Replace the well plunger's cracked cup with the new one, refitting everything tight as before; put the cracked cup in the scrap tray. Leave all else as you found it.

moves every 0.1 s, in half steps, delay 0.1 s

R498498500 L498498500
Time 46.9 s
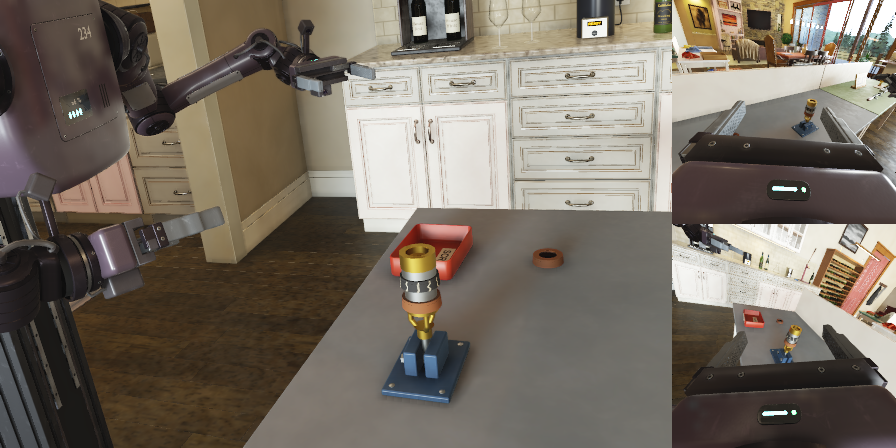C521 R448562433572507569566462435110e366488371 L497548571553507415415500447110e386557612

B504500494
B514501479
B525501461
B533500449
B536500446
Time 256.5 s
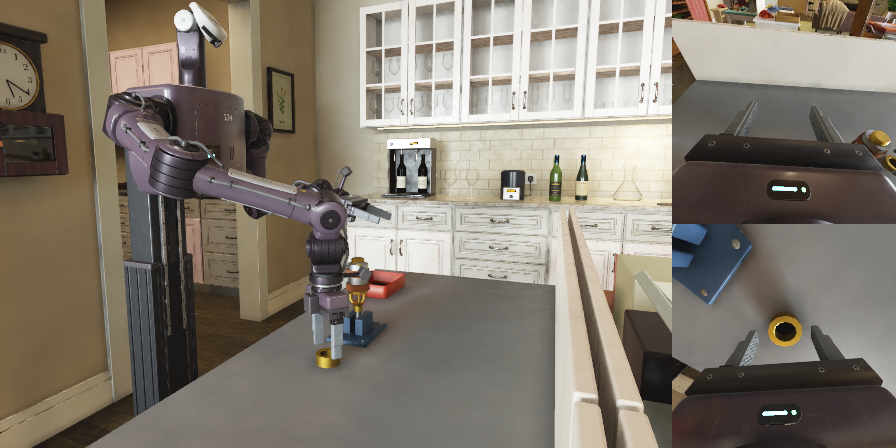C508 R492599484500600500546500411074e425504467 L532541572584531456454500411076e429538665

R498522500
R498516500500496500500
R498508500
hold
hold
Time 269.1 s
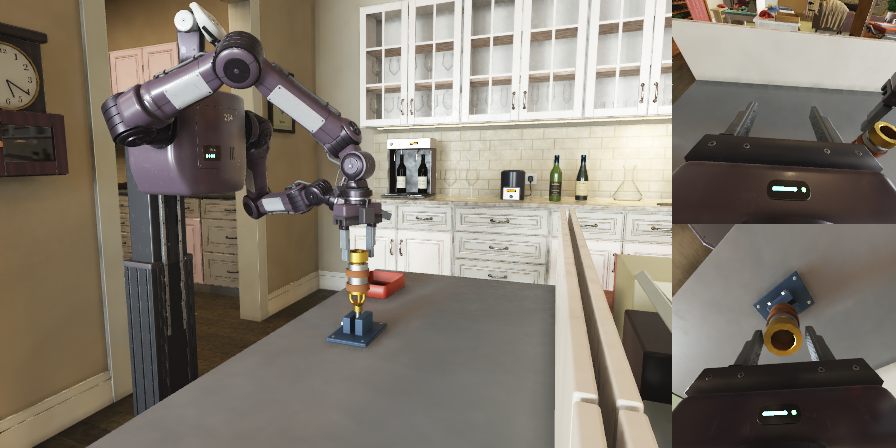C508 R511559524500600500583500556060e448449500 L532541572584531456454500411076e429538665

hold
hold
hold
hold
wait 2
R498498502502534498500
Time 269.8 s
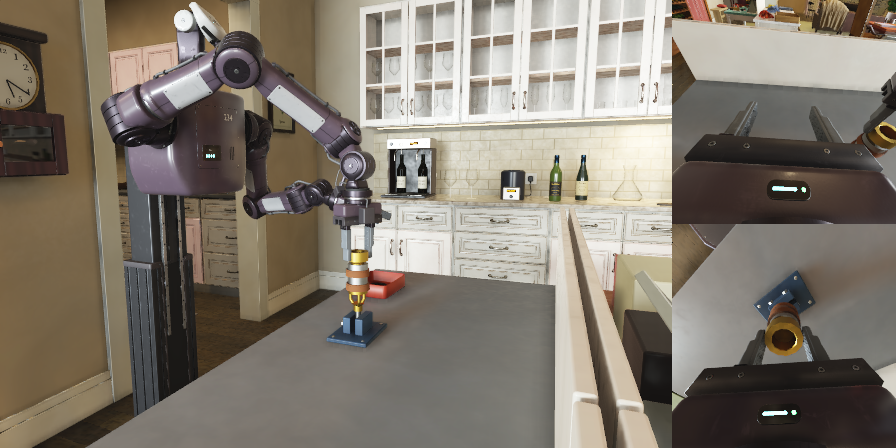C508 R510559524499600499583501556051e448449501 L532541572584531456454500411076e429538665

R498498500502570498500
R498498502502590498500
R498498502502602498500
R498500502500608498500
R498500502500608498500
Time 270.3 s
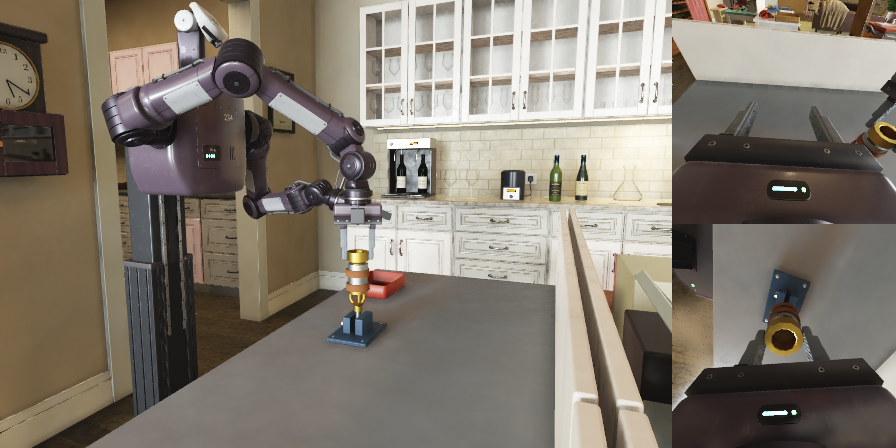C508 R510559524499600500599501484051e449454496 L532541572584531456454500411076e429538665

R498500502500608498500
R498500502500608498500
R498500502500608498500
R498500502500610498500
R500500502500610498500e502520496
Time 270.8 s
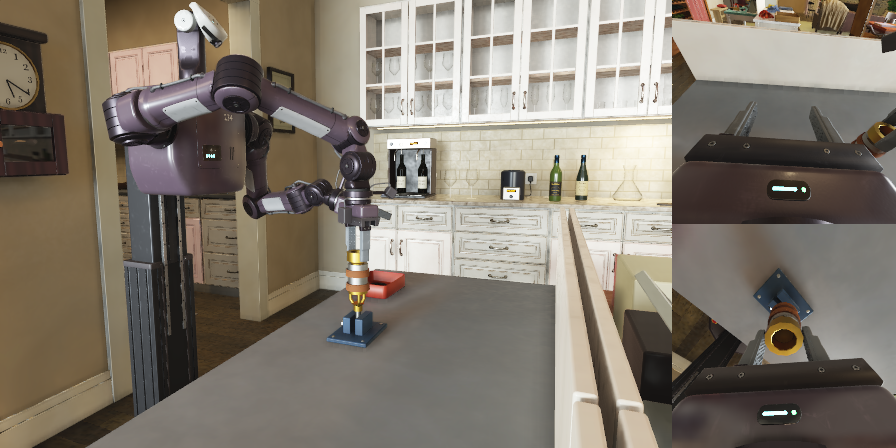C508 R510559524499600500526501403051e449464490 L532541572584531456454500411076e429538665

R500500502498608498500
R500500502498608498500e502508502
R500500502498608498500e502500504
R500500500498608500500e502498506
R500500500498608500500e504498510
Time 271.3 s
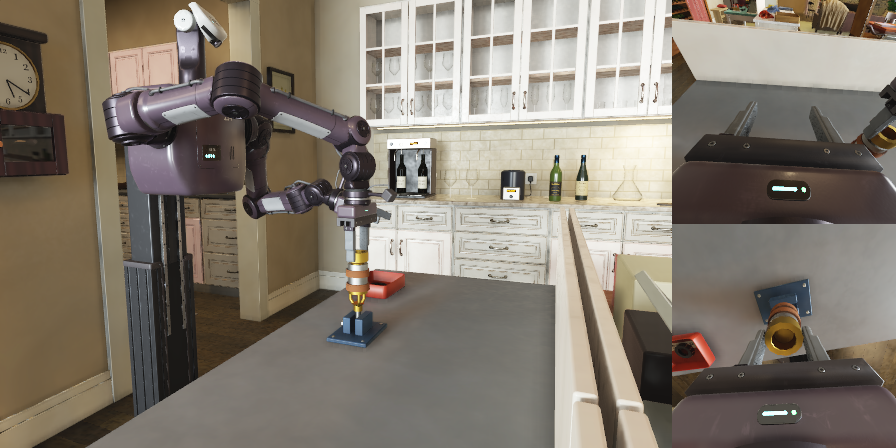C508 R510559524500600501430500429051e449466490 L532541572584531456454500411076e429538665

R500500500498608500500e504504508
R500500500498610500500e502504504
R500500500500608500500e504500508
R500500500500602500500e504500508
R500498500500578500500
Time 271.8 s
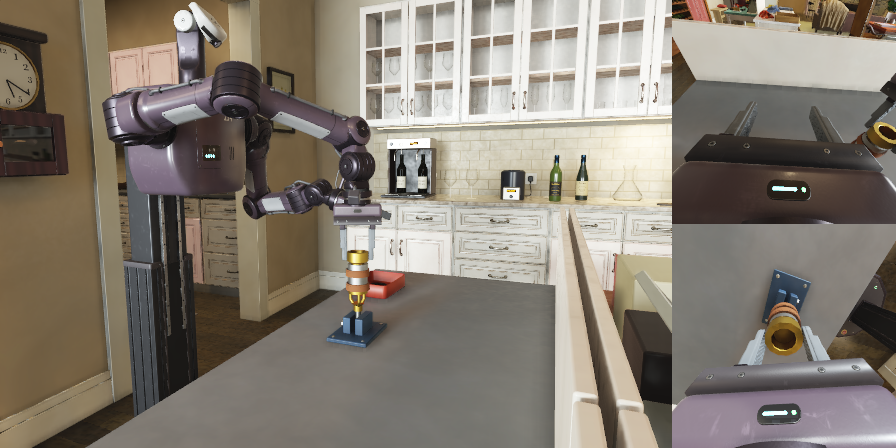C508 R510559524500600500403500523051e449466490 L532541572584531456454500411076e430538665

R500498500500552500500e504500508
R500498500500538500500
R500498500500536500500
R500498500500536500500
R500498500500540500500e504496510
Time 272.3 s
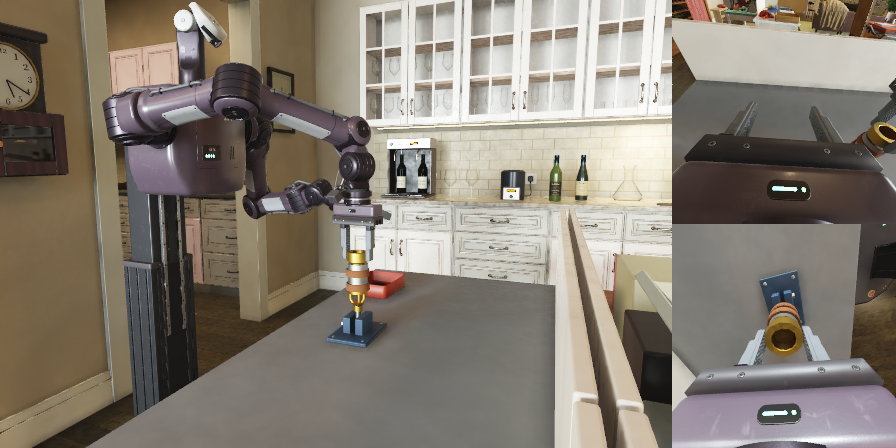C508 R510559524500600500420500560051e449467489 L532541572584531456454500411076e429538665

R500498500500566500500e502492508
R498500500500594500500e502498506
R498500500500606500500e502500504
R498500500502608500500e502506502
R498500500502608500500
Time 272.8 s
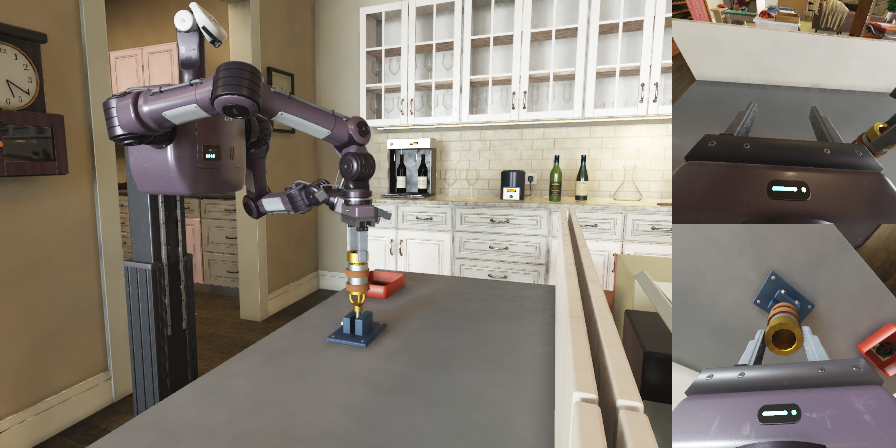C508 R510559524500600500493500600051e449466490 L532541572584531456454500411076e430538665

R498500500502606500500
R498500500502596500500e502522498
R498500500502580500500
R498498500502546500500
hold
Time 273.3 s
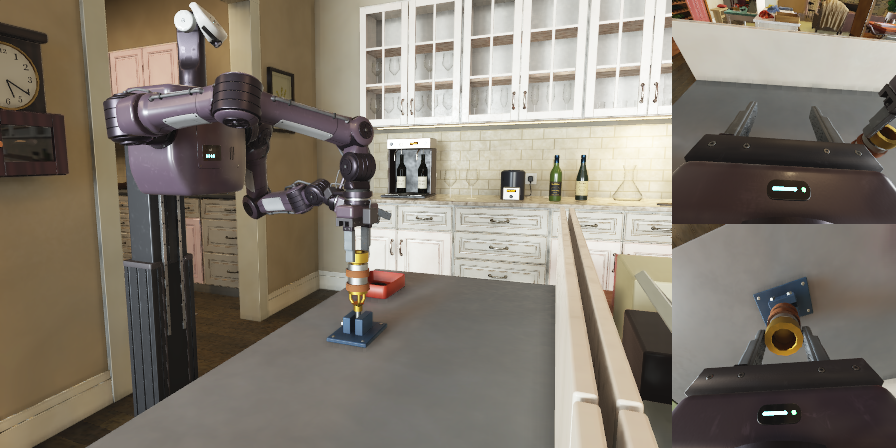C508 R510559524500600500564500577051e449471489 L532541572584531456454500411076e430538665

hold
R498498500502502500510
hold
hold
hold
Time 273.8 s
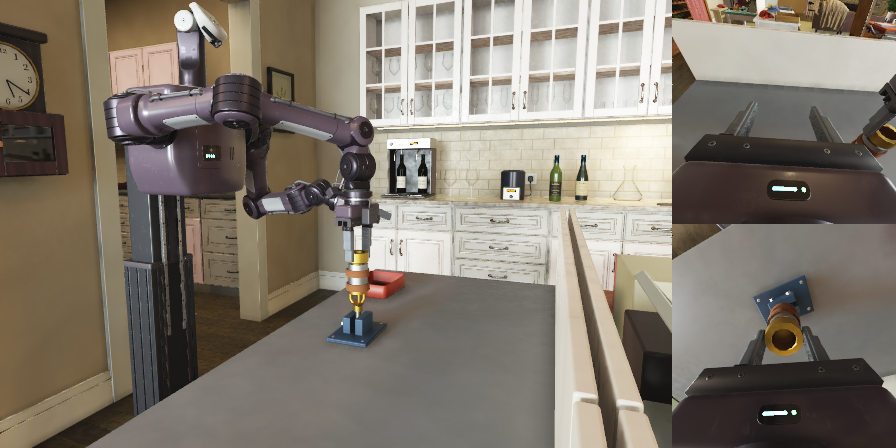C508 R510559524500600500566500575051e449471489 L532541572584531456454500411076e430538665

hold
R496500500500494500500
R496500500500466500500
R496498500500434500500
R496498498500410500500
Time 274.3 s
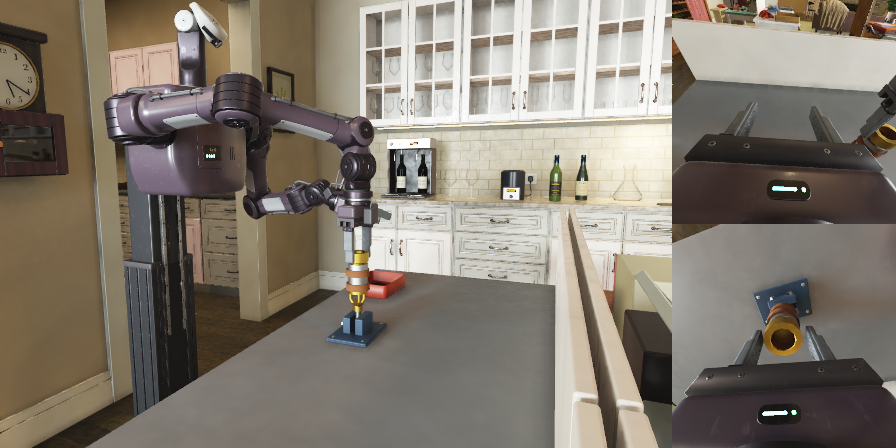C508 R511559524500600500552500586061e449471489 L532541572584531456454500411076e429538665

R496498498500398500500e500474508
R498498500500392500500
R498498500500392500500
R496498500500392500500e500470514
R496498500500392500500
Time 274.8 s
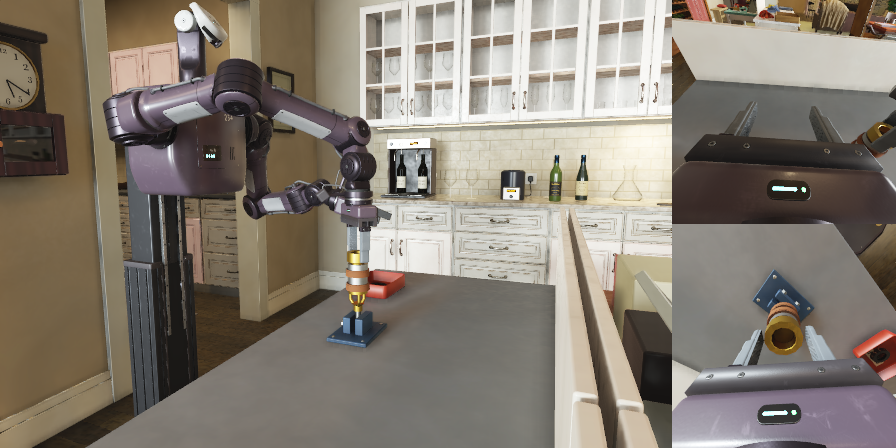C508 R511559524500600500447500585061e449462492 L532541572584531456454500411076e429538665

R498498498500392500500
R498498498500394500500e500474518
R496498500500394500500
R496498500500392500500
R496498498502392500500
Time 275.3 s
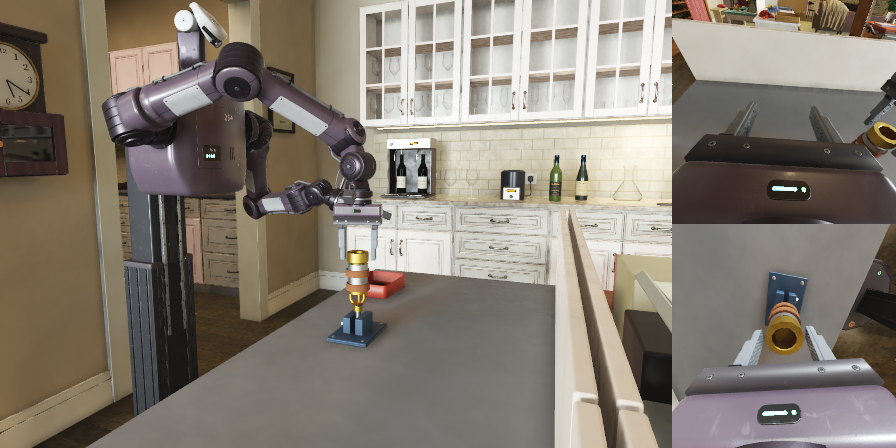C508 R511559524499600500400499508061e449456495 L532541572584531456454500411076e429538665

R498498498502392500500e500496504
R498500500500392498500e502508498
R498500498500394498500e502506500
R496498500500392500500e502500504
R496498500500392500500e502502504
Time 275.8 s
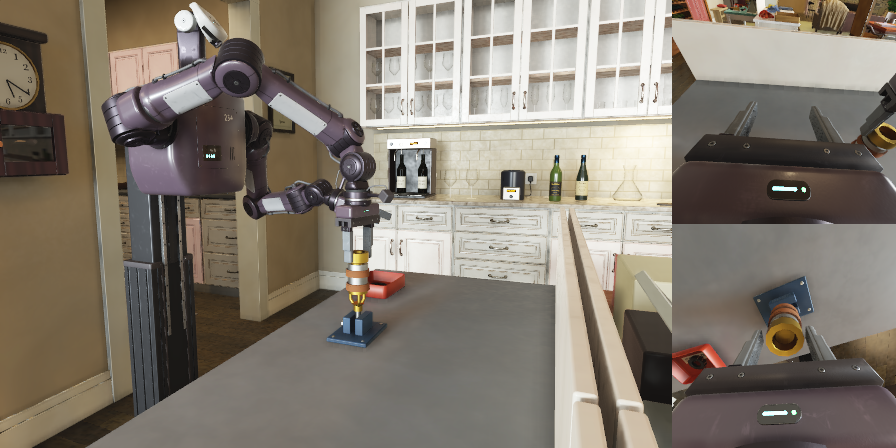C508 R511559524500600500443500418061e448454497 L532541572584531456454500411076e430538665

R496498500500392500500e502504502
R498498498500392500500e502504502
R498498498500392498500e502502502
R496500500500392500500e502504502
R496498500500392500500e502502504
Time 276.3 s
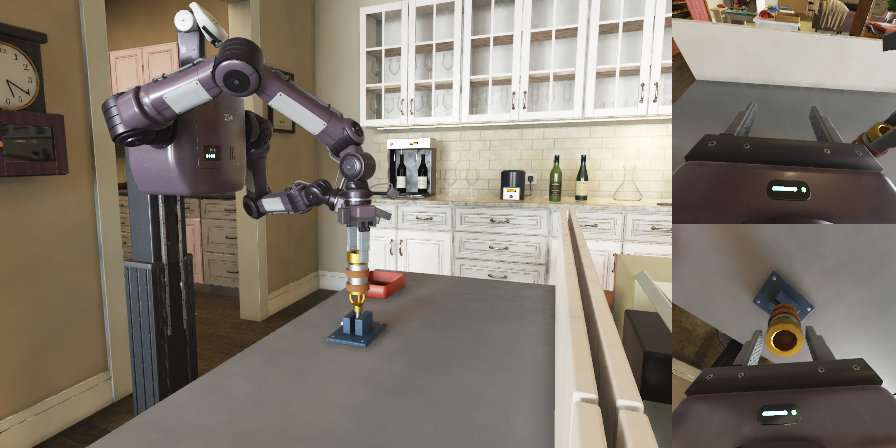C508 R511559524500600500551500414061e449453497 L532541572584531456454500411076e429538665

R498498500500392500500e502500506
R498498498500392500500e502502504
R498498498500394500500e502506500
R496498498500392500500e502504500
R496498500500394500500
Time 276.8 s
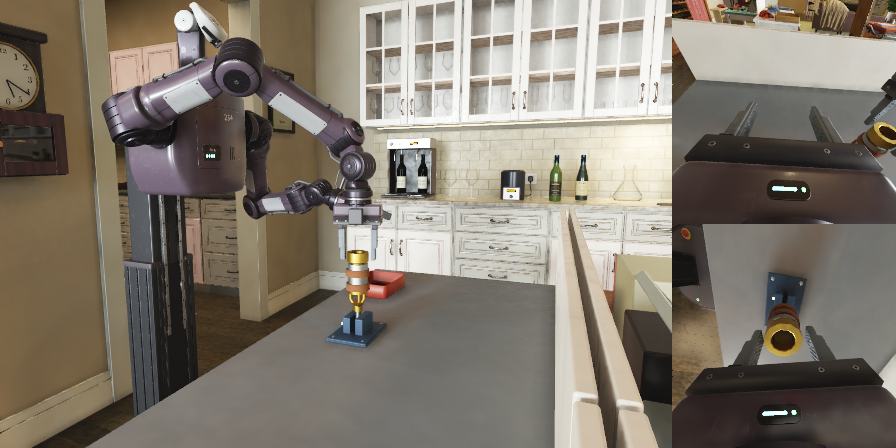C508 R511559524500600500600500501061e449453497 L532541572584531456454500411076e429538665

R496500500500406500500e500488514
R496498500500422500500
R498498500500454500500
R498498498
hold
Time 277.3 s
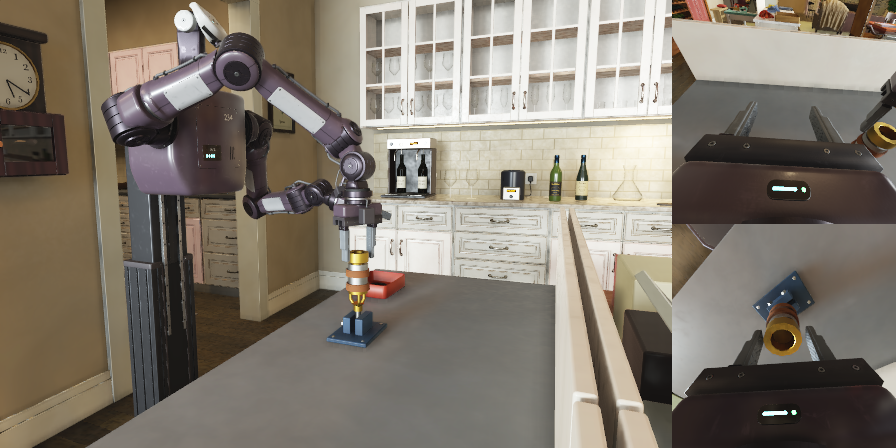C508 R511559524500600500583500555061e448450500 L532541572584531456454500411076e429538665

R496498498502500500485
hold
hold
hold
hold
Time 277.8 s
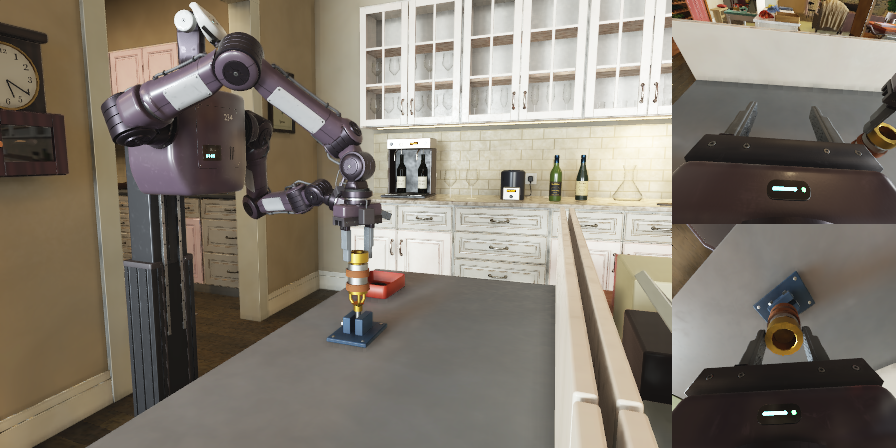C508 R510559524500600500583500555051e448450499 L532541572584531456454500411076e429538665

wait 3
R498500500500534500500
R498500500500570500500
R498500500500590500500
R498500500500602500500
R498500500500608500500
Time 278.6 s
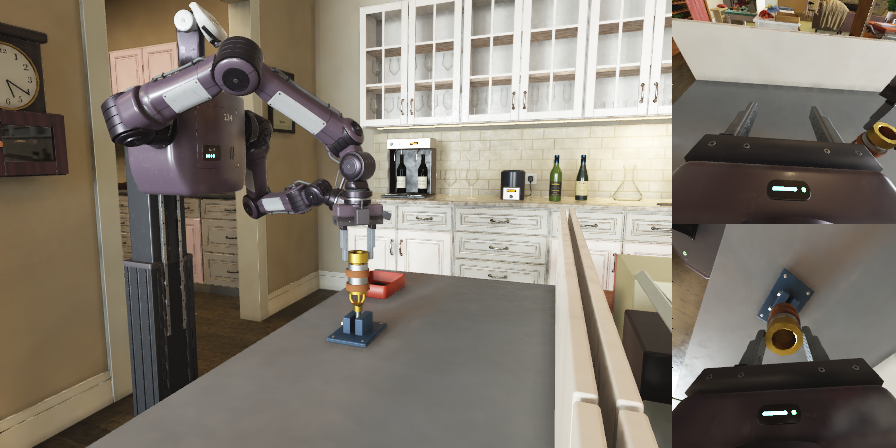C508 R510559524500600500600500505050e448455495 L532541572584531456454500411076e429538665

R498500502500610500500
R498500502500610500500
R498500502500610500500
R498500502500610500500
R498500502500610500500
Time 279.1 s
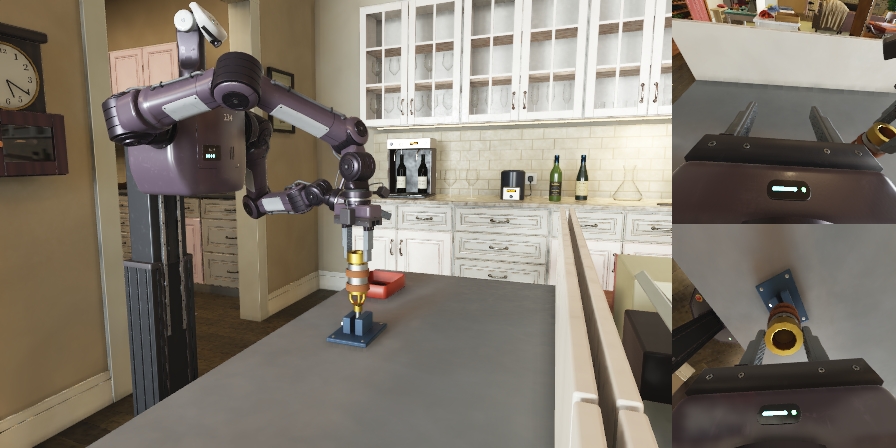C508 R510559524500600500563500422050e449462491 L532541572584531456454500411076e429538665

R498500502500610500500e502518498
R498500502500610500500e502504504
R498500502500610500500e504502508
R500500502500610500500e502504504
R500500502500608500500e502504504
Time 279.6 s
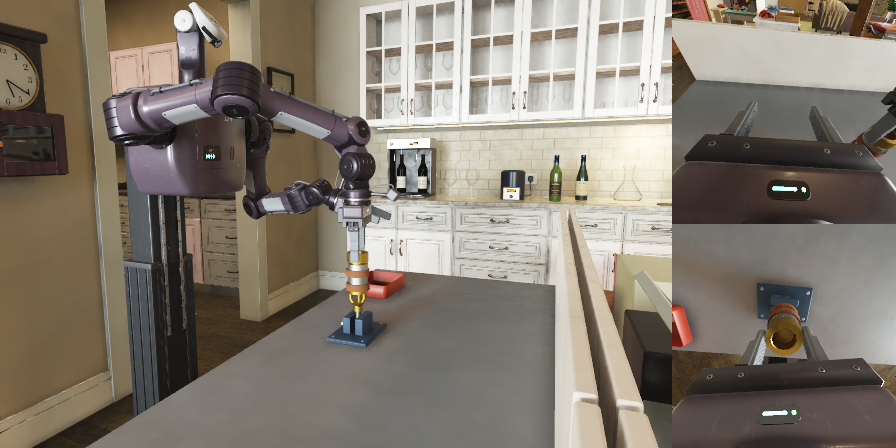C508 R510559524500600500454500411050e449466490 L532541572584531456454500411076e429538665

R500500500500608500500e502502504
R500500500500610500500e502500504
R500500500500604500500e502502504
R500500500500578500500
R500500500500552500500e502504504
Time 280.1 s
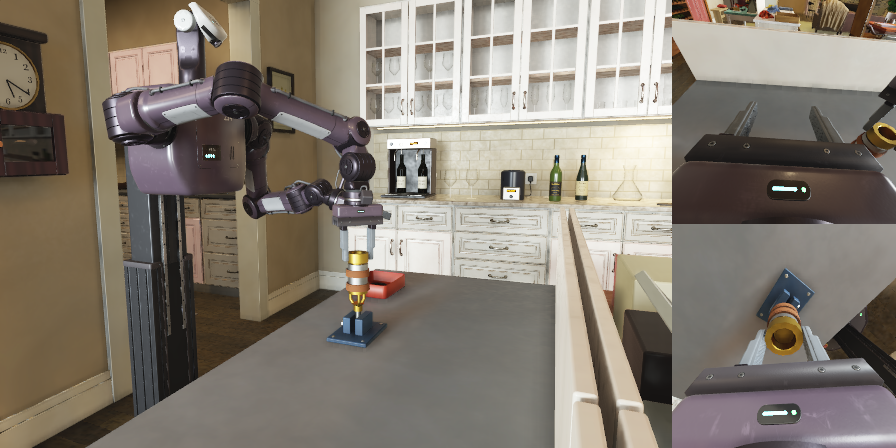C508 R510559524500600500401500489050e449466490 L532541572584531456454500411076e430538665

R500500500500540500500
R500500500500536500500e502500504
R500500500500536500500
R500500500500542500500e502498506
R500500500500568500500
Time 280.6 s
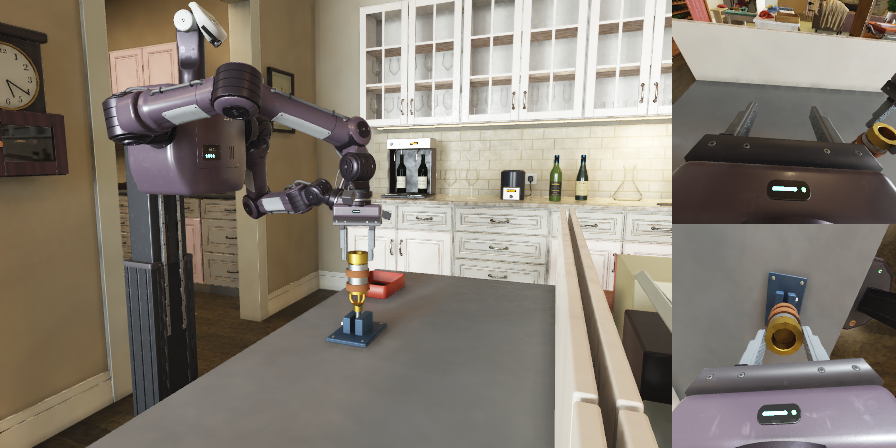C508 R510559524500600500404500527050e449466490 L532541572584531456454500411076e430538665

R500500500500594500500e502502504
R500500500500606500500e502502504
R500500500500610500500e502502504
R498500500500610500500e500498502
R498500500500608500500e500502500
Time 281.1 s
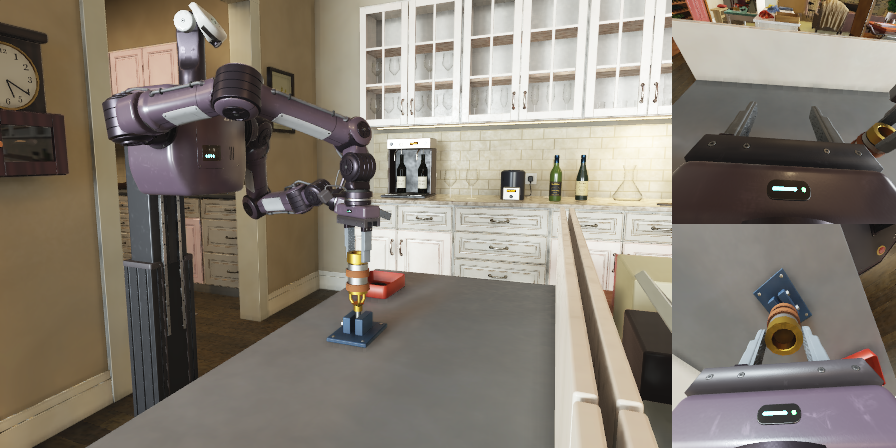C508 R510559524500600500463500593050e449466490 L532541572584531456454500411076e430538665

R498500500500608500500e500502500
R498500500500606500500
R498500500500596500500
R498500500500578500510
R498500500500546500500
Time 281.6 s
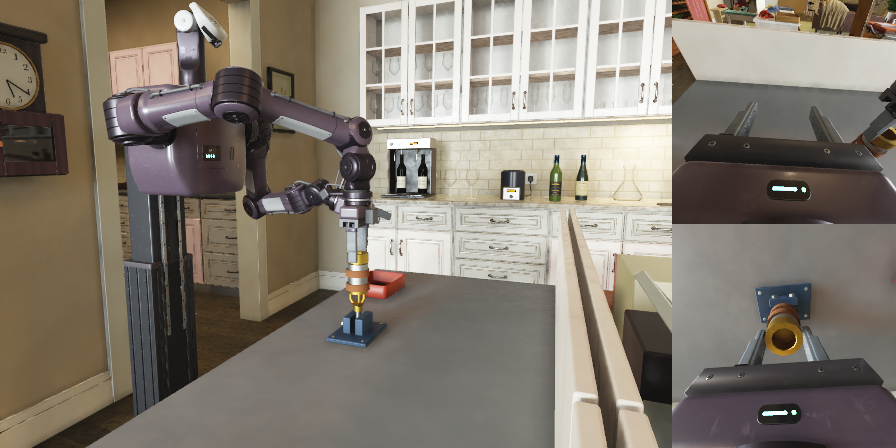C508 R510560524500600500549500587050e449469489 L532541572584531456454500411076e430538665

R498500500500516500500e502500504
hold
hold
hold
hold
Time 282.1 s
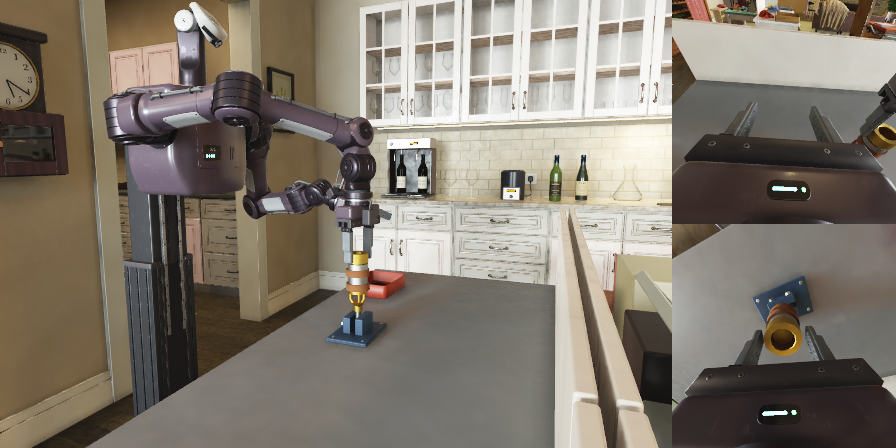C508 R511560524500600500566500575060e449470489 L532541572584531456454500411076e429538665

hold
hold
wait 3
R496498498
hold
R496498498
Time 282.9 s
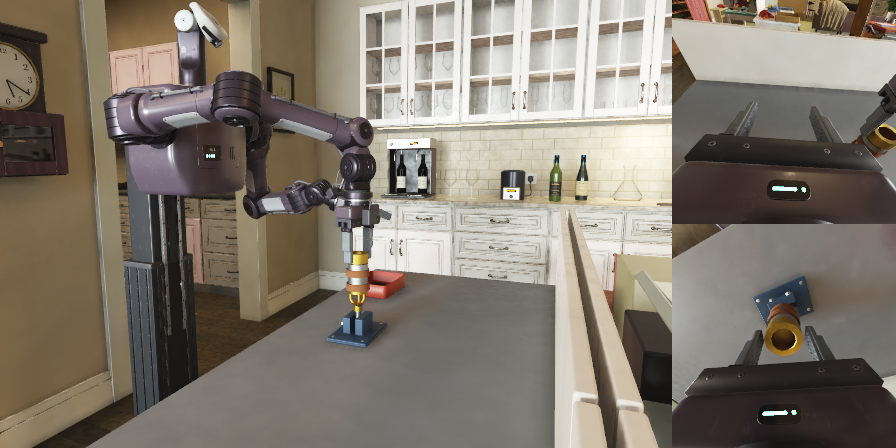C508 R510560524500600500566500575060e449470489 L532541572584531456454500411076e429538665

hold
hold
R498498498500468498500
R498498500500432498500
R496498500500410500500
R496500500500398500500e502472514
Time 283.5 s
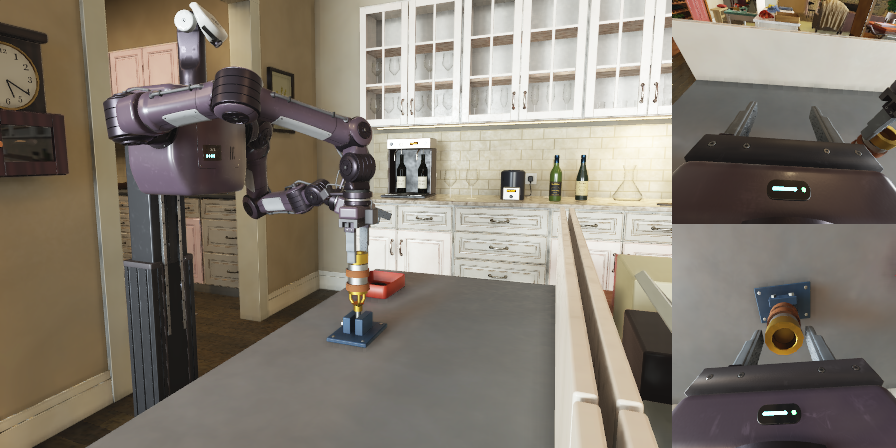C508 R510560524500600500528500596060e449467489 L532541572584531456454500411076e429538665

R496498500500394500500
R496498498500392500500
R498498498500392500500
R498498500500392500500e502470522
R496498500500392498500
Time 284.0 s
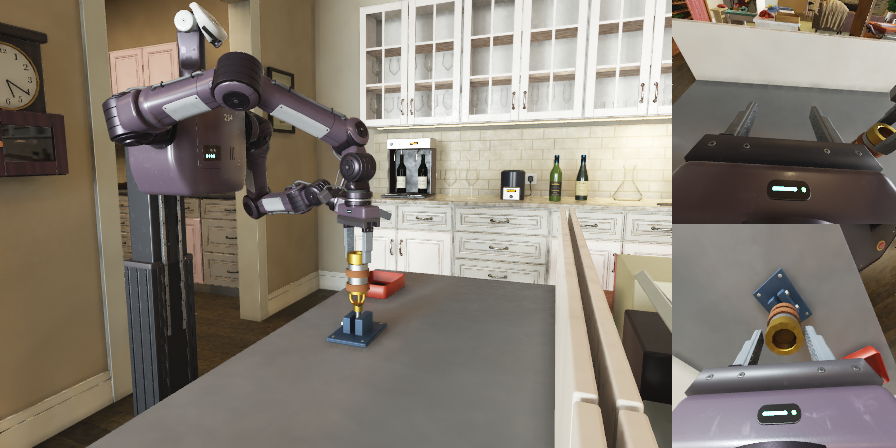C508 R511560524499600500431499573060e449459493 L532541572584531456454500411076e429538665

R496498498500392498500
R496500498500392500500
R498498500500392500500e502488516
R498498500500392500500e502496510
R496500500500392500500e502502504
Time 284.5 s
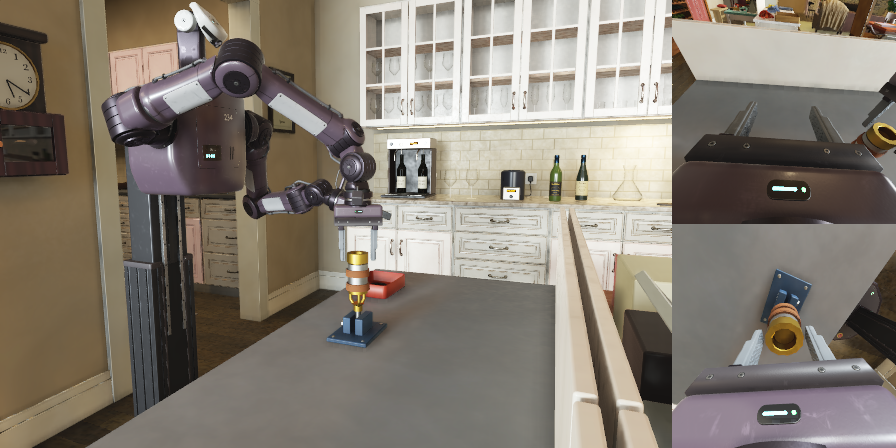C508 R510560524499600500403499477060e449454497 L532541572584531456454500411076e429538665

R498498498500392498500e502508498
R498498498500392498500e500504498
R496500500500392500500e502500506
R496498500500392500500e502502504
R498498500500394500500e502502504
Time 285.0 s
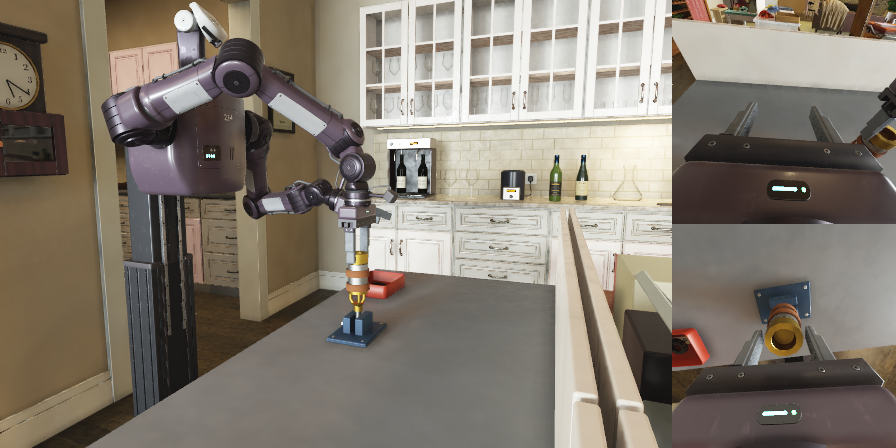C508 R510560524500600500471500404060e449454497 L532541572584531456454500411076e429538665

R498498498500392500500e502504502
R496498498500392498500e502506498
R496500498500392500500e500502500
R496498500500392500500e502500506
R498498500500392500500e502502504
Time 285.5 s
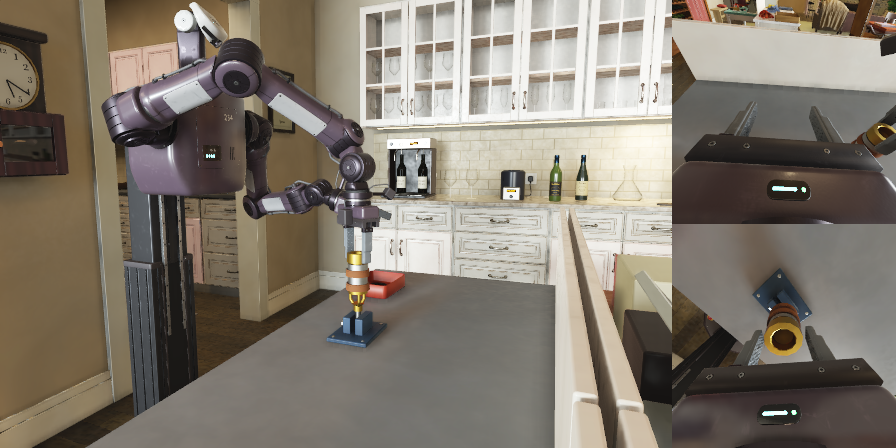C508 R510560524500600500568500426060e448453497 L532541572584531456454500411076e430538665

R498498500500392500500e502504502
R498498500500392500500e502504502
R496500498500392500500e502502502
R496500498500394500500
R496498500500404500500e500488514
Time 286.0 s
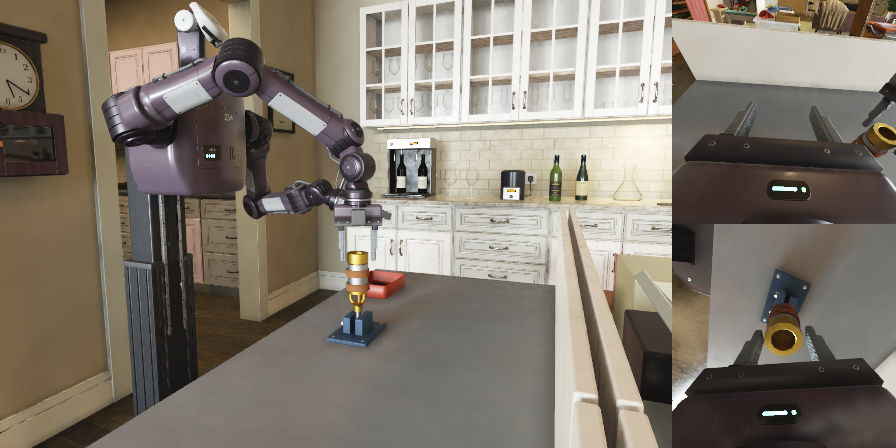C508 R510560524500600500599500511060e449453497 L532541572584531456454500411076e429538665

R498496500500422500500
R498498500500456500500
R498498498500486500500
hold
R496500498500500500486
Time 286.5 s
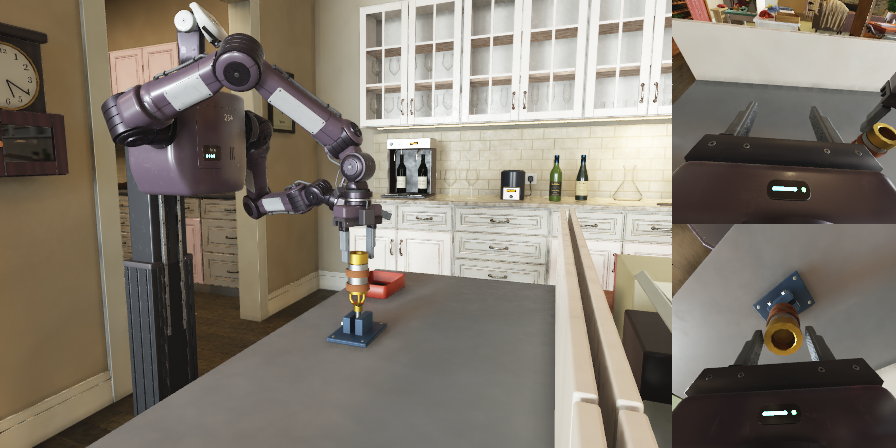C508 R511560524500600500583500555060e448450499 L532541572584531456454500411076e429538665

hold
R496498500
hold
hold
hold
hold
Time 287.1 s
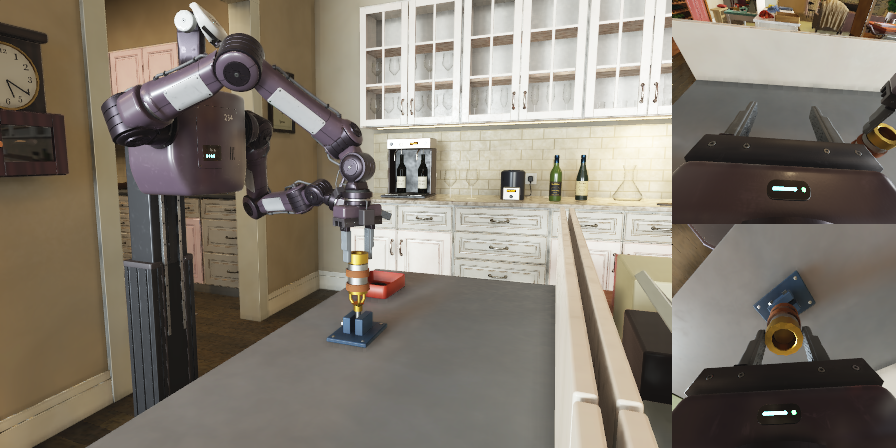C508 R510560524500600500583500555051e448450499 L532541572584531456454500411076e429538665

hold
R496498500500534500500
R496498500500570500500
R496498500500590498500
R496498500500602498500
R496498500500606498500
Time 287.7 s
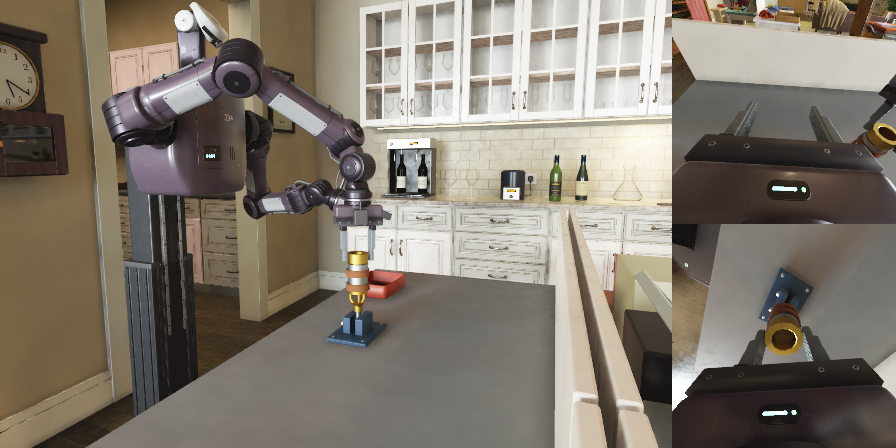C508 R510560524500600500600500503051e449454496 L532541572584531456454500411076e429538665

R498498500500608498500
R498498500500608498500
R498498500500608498500
R498498500500608498500
R498498500500608498500
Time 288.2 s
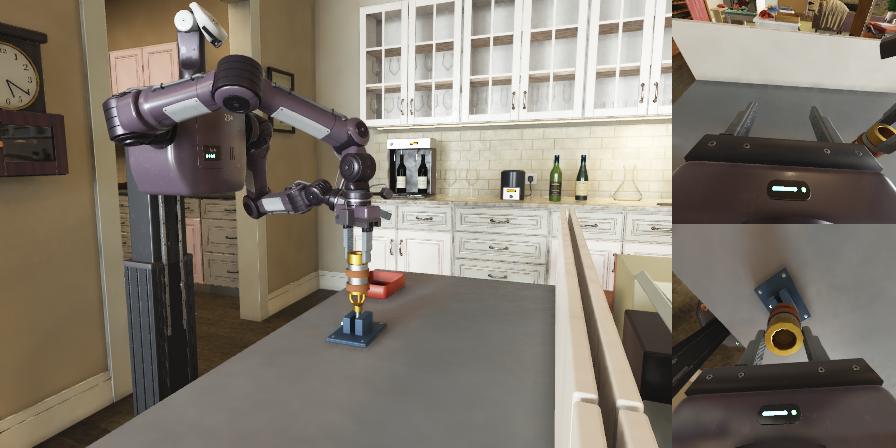C508 R510560524499600500545500410051e449464491 L532541572584531456454500411076e429538665

R498500500500608498500e502516498
R498500500500608498500e502506502
R498500500500608498500e502500504
R498500500500608498500e502500504
R500498500498606500500e502504504
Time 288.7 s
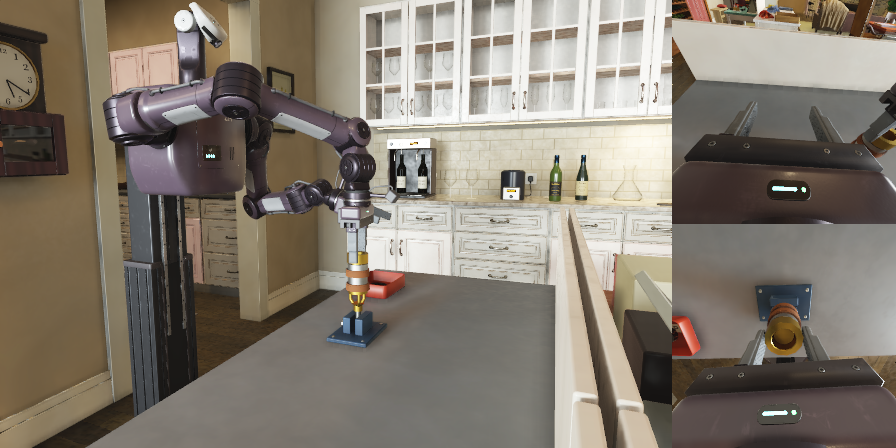C508 R510560524500600500445500417051e449466490 L532541572584531456454500411076e430538665

R500498498498608500500e502504504
R498500498498608500500e502498506
R498500498498608500500e502502504
R498500498500608500500e502500504
R498500498500608500500e502506502
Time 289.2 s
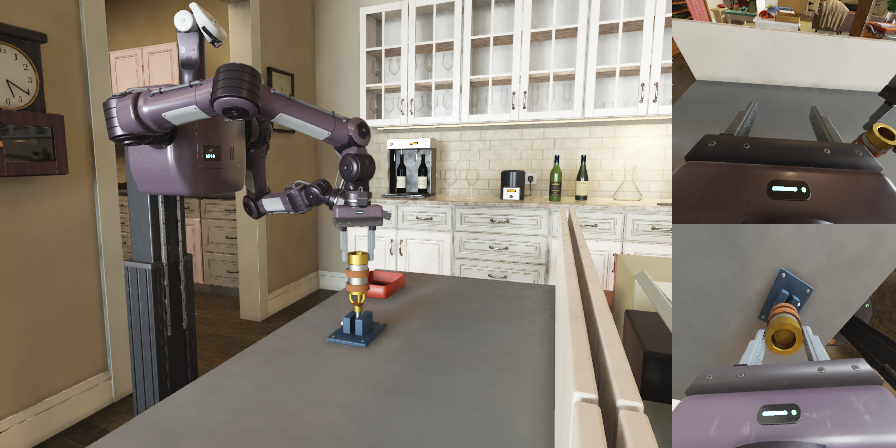C508 R510560524500600500400500495051e449466490 L532541572584531456454500411076e430538665

R498498498500608500500e502506502
R498498498500608500500e502496506
R498500498500608500500e502502504
R498500498500610500500e502502504
R498500498500608500500e502502504
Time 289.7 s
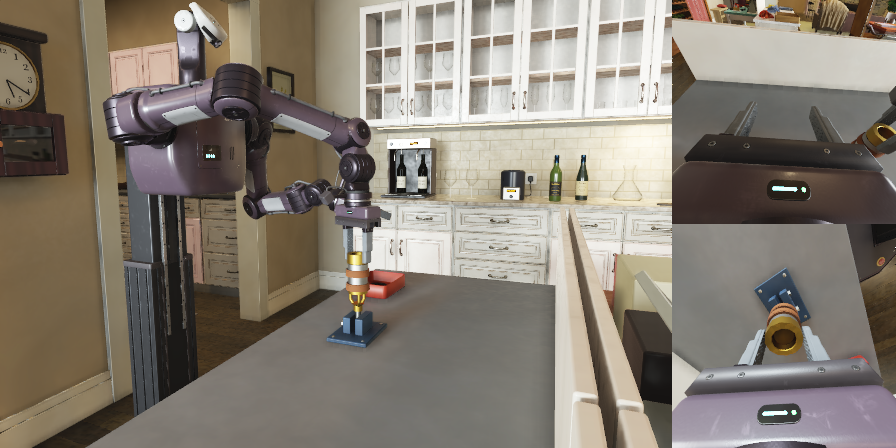C508 R510560524500600500454500589051e449466490 L532541572584531456454500411076e430538665

R496500498500608500500e502508502
R496500498500608500500
R496500498500606500500
R496498498500594500500e502518500
R496498498500576500510e502500504
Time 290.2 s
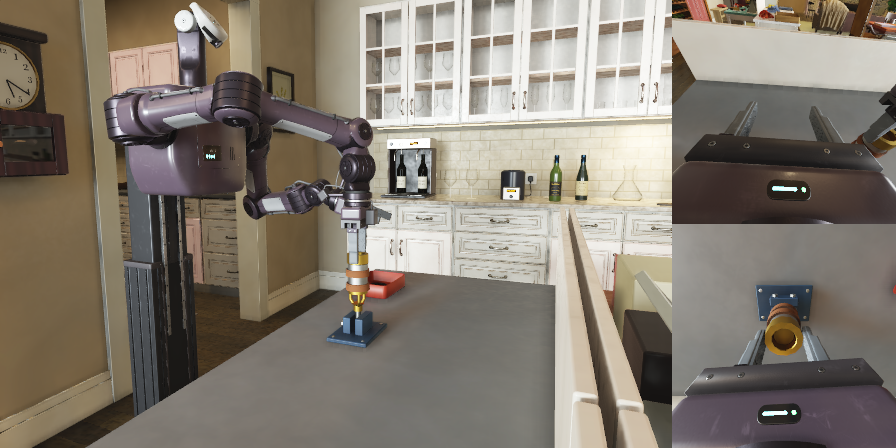C508 R510560524500600500543500590051e449470489 L532541572584531456454500411076e430538665

R496498498500544500500
R496498498500516500500
hold
hold
R496498500502500500500
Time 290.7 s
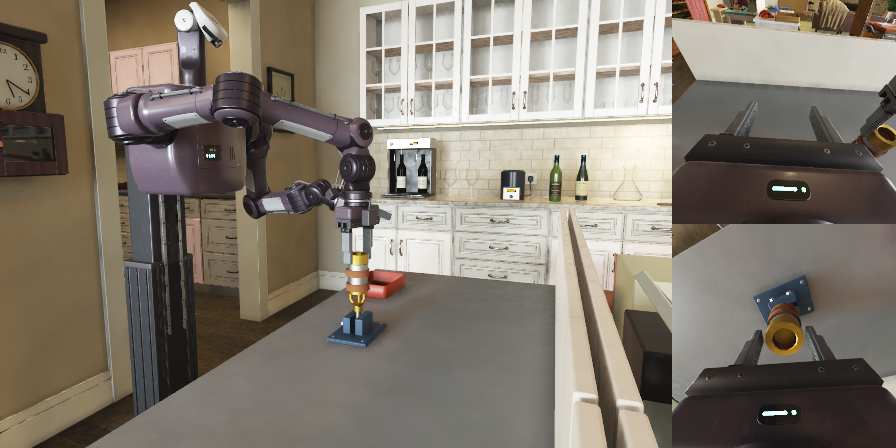C508 R510560524500600500566500575061e449470488 L532541572584531456454500411076e429537665

hold
R498500500500500500500
hold
hold
hold
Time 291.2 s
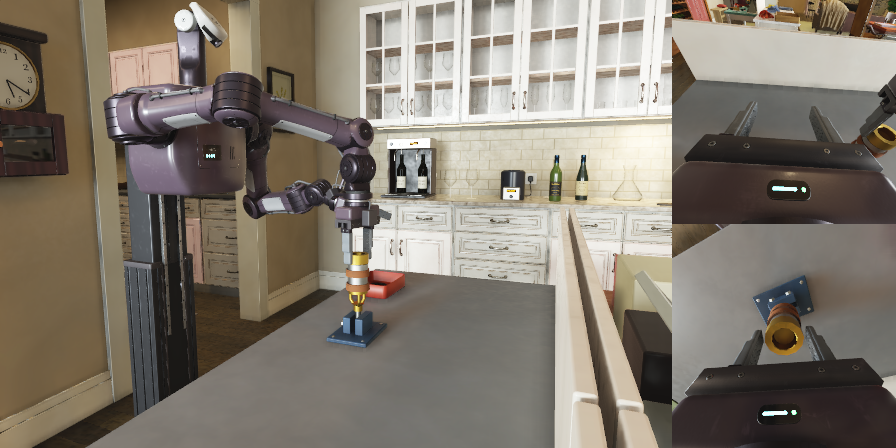C508 R511560524500600500566500575061e449470489 L532541572584531456454500411076e429537665

R496498500500466500500e502486508
R496498500500432500500
R498498500500410498500
R498498500500398500500
R496498498500394500500e502470516
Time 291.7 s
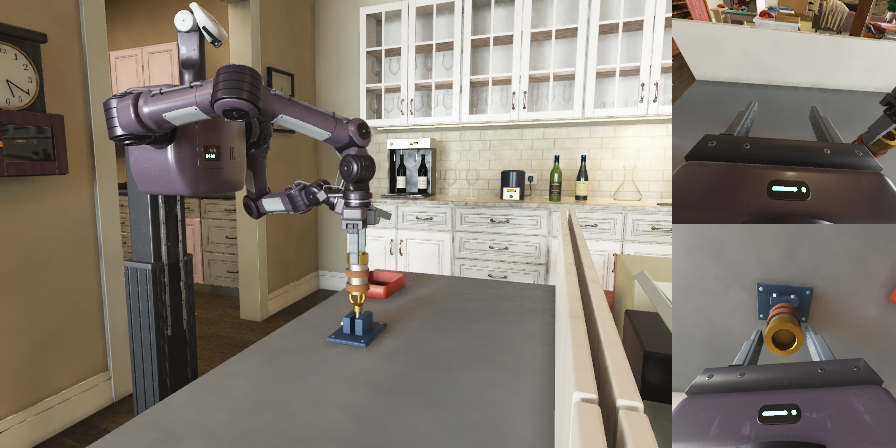C508 R511560524500600500518500598061e449467489 L532541572584531456454500411076e429538665

R496498498500392500500
R498498500500392500500
R498498502500392500500
R498498500500392498500e500470520
R496498498500392498500
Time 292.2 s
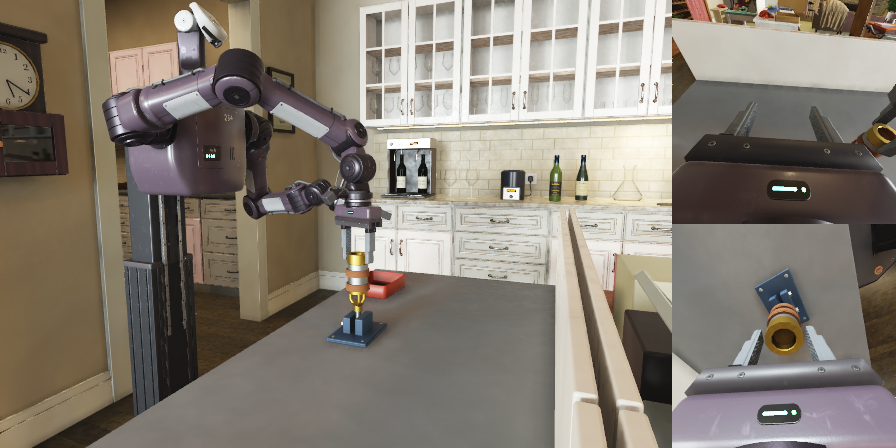C508 R511560524500600500424500565061e449459493 L532541572584531456454500411076e430538665

R496498498500392500500e500484514
R496498498500392500500e502496508
R498498498500392500500e502498506
R498498500500394500500e502502504
R496500500500394500500e502504502
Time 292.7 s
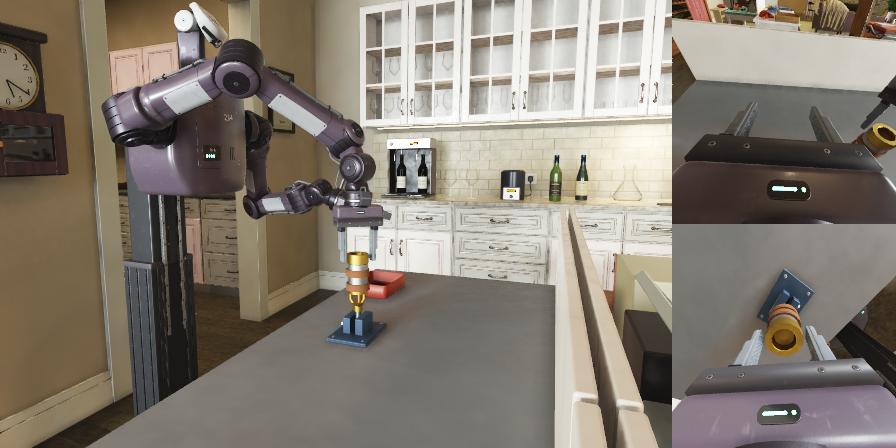C508 R511560524500600500409500458061e449454496 L532541572584531456454500411076e430538665

R496500500500392500500e502504502
R496498500500392500500e502502504
R496498500500392500500e502504502
R498498500500392500500e502502504
R498498498500392500500e502500504
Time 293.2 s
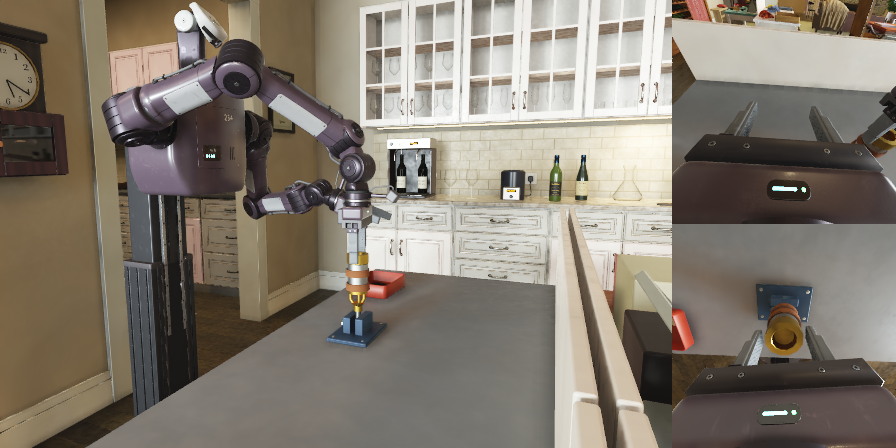C508 R510560524500600500480500402061e449454496 L532541572584531456454500411076e430538665

R498498498500392500500e500502500
R498500498500392500500e500504500
R496500500500392500500e502504502
R496498500500392500500e502504500
R496498500502392500500e502502502
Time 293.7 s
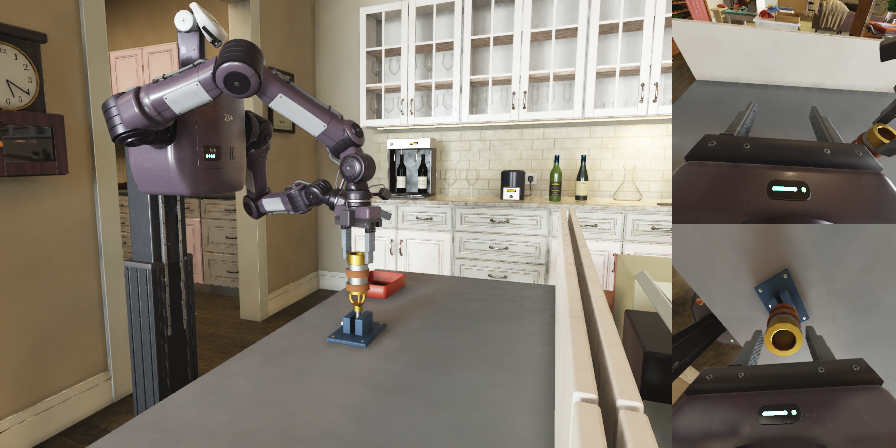C508 R510560524500600499575500434061e449454497 L532541572584531456454500411076e430538665

R498498500502392500500e500500502
R498498498500392500500e502500506
R496500498500394500500
R496498500500404500500
R498496500500422498500
